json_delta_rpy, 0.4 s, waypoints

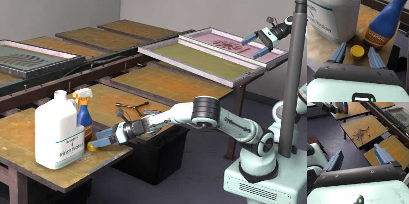R 215 -246 344, 58 60 -55, 81 -48 34, 94. L 502 470 42, 79 45 -42, 49 -87 -1, 68. Camera -521 1710 868, 49 -78 -37, -82 -56 8

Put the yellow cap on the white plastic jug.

{"right": {"position": {"x": -0.1, "y": -0.1, "z": 0.0}}, "left": {"position": {"x": 17.2, "y": 9.4, "z": -18.8}, "rotation": {"roll": -0.1, "pitch": 0.0, "yaw": -0.4}}}
